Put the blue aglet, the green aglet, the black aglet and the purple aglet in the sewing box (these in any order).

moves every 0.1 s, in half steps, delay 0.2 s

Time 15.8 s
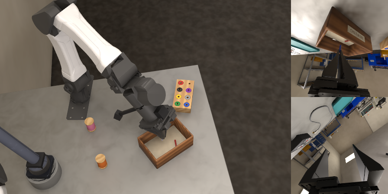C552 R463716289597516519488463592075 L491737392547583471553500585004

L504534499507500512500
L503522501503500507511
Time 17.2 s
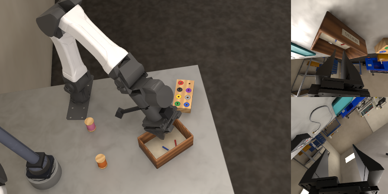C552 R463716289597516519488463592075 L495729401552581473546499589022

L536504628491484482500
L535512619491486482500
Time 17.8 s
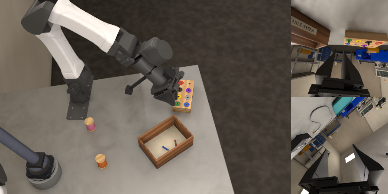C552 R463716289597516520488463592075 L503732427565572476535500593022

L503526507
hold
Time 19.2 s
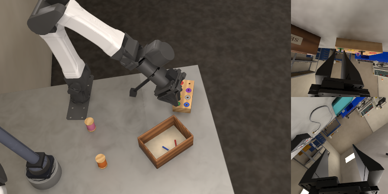C552 R463716289597516519488463592075 L505739430566571476534500594022

hold
hold
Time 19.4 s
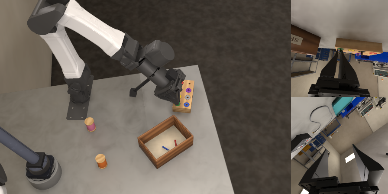C552 R463716289597516519488463592075 L505739430566571476534500594004

hold
hold
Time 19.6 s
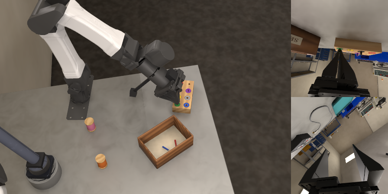C552 R463716289597516519488463592075 L505739430566571476534500594004

L499504503500500500500
L501488502
L504466500499500498500
L504444500
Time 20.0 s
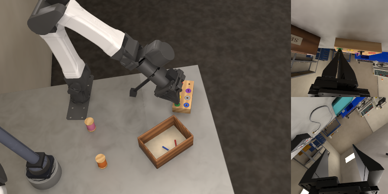C552 R463716289597516519488463592075 L505739430566571476534500594004

L505426496500502496500
L492426467501504497500
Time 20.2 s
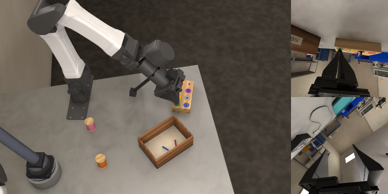C552 R463716289597516519488463592075 L504738430565572476534500594004

L477434434500508500500
L461454404501514504500
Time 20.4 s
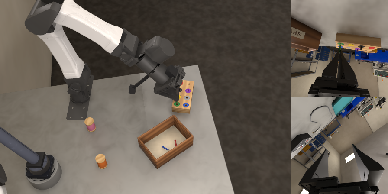C552 R463716289597516519488463592075 L505732429566571476535500594004

L456472390503518507500
L452482386503518507500
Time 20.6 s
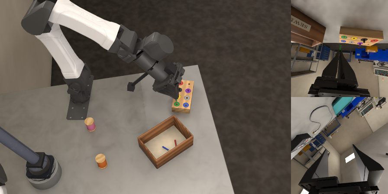C552 R463716289597516520488463592075 L501727421564572473538500592004

L453486383502518506500
L455494389504518505500
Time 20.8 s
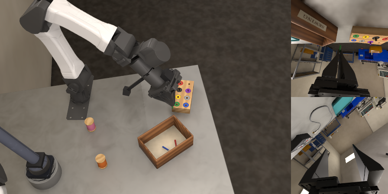C552 R463716289597516519488463592075 L497725411561574470544500590004

L460506402504516505500
L468518429504510505500
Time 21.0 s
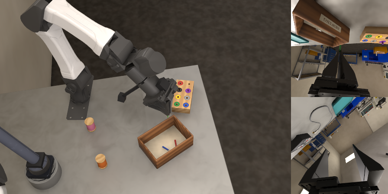C552 R463716289597516519488463592075 L493725402558574467548501587004

L476526454
L487520473
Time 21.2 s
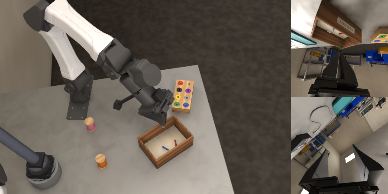C552 R463716289597516519488463592075 L491725396556575466551500586004

L495512482500500500500
hold
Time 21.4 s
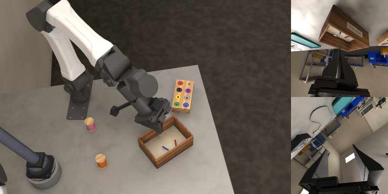C552 R463716289597516519488463592075 L489728392555576466553500585004

hold
hold
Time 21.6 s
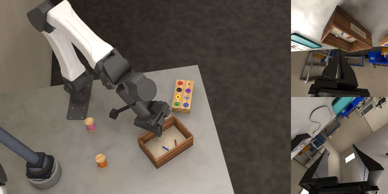C552 R463716289597516519488463592075 L489728391555576465553501585004

L499520498505498507500
L499536498509498512500
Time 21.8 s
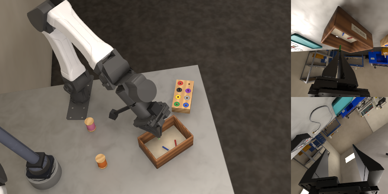C552 R463716289597516519488463592075 L489728391555576465553501585004

L499556496512500519500
L501566491513500523500
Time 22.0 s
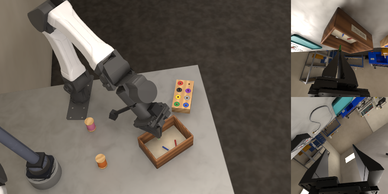C552 R463716289597516519488463592075 L488731392552579467552500585004

L502560489510500522500
L503546492508498516500
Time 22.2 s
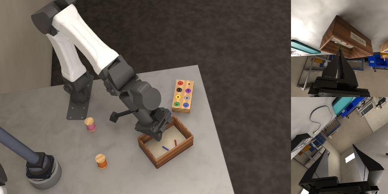C552 R463716289597516519488463592075 L488738391546584471553500585004

L502528495506498510500
L501518497503498507511
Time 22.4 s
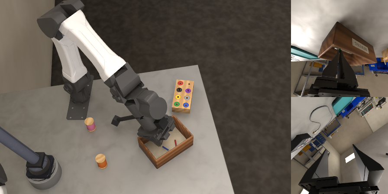C552 R463716289597516519488463592075 L488741390543587473553500585004

hold
hold
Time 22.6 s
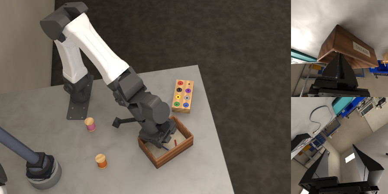C552 R463716289597516519488463592075 L488743390541587474552500585015

hold
hold
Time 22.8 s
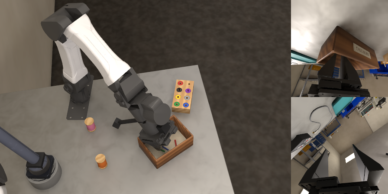C552 R463716289597516519488463592075 L488743390541587474552500585015

hold
L504474499499496498500
L506444504497490493500
L511418530495484487500
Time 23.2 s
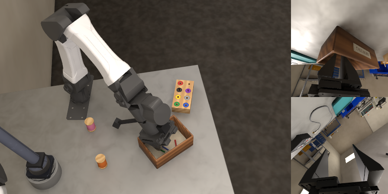C552 R463716289597516519488463592075 L488743390541587474552500585015

L516408560491478482507
L528424590490478480500
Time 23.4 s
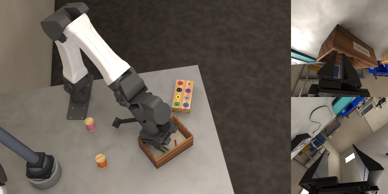C552 R463716289597516519488463592075 L488739391543587476550499587015

L538456616490478480500
L539490635495480482500
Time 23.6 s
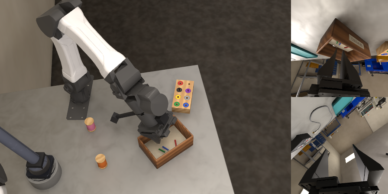C552 R463716289597516519488463592075 L490731396549584476545499589022

L539506637497482486500
L543506636494484485500
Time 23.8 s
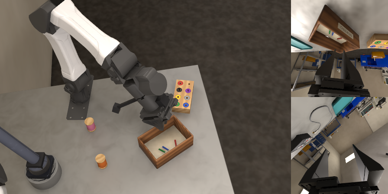C552 R463716289597516519488463592075 L494727406556580477539499592022

L544504633494484485500
L542512632492484486500
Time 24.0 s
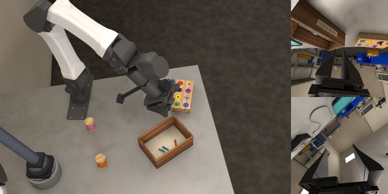C552 R463716289597516520488463592075 L499729421561577480533498595022

L536524621493486488500
L525536593495490491500
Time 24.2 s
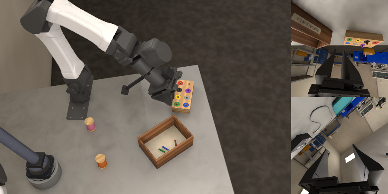C552 R463716289597516519488463592075 L502729429564575482529499596022

L516542558498494494500
L507540529
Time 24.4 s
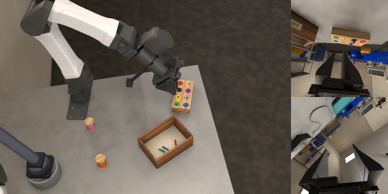C552 R463716289597516519488463592075 L505731439567572483525500597022

L501532513
hold
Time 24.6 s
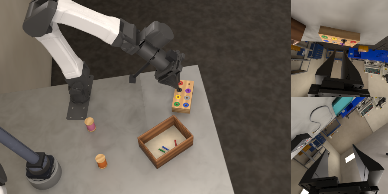C552 R463716289597516520488463592075 L506734444569571484523499597022

hold
hold
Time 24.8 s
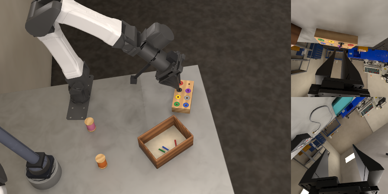C552 R463716289597516519488463592075 L506735444569571484523500597022

L501520502
L504528500
